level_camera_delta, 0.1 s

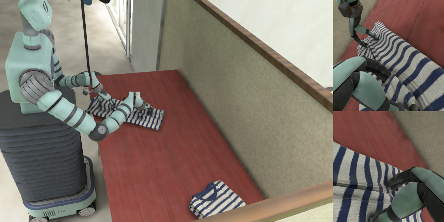R -19 1002 1144, 0 100 0, 72 0 69, 60, tips 13 5 106, 17 76 107, 3 79 106. L -254 997 1187, 0 100 0, -98 0 18, 60, tips 13 -3 104, 18 -75 105, 3 -76 106. Base. Camera 1818, 7 64 77, 99 -11 0

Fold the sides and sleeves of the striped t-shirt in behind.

R501502506500496500503t500498499i500502499m500501500 L500501497500496500499t500500500i500500501m500500500
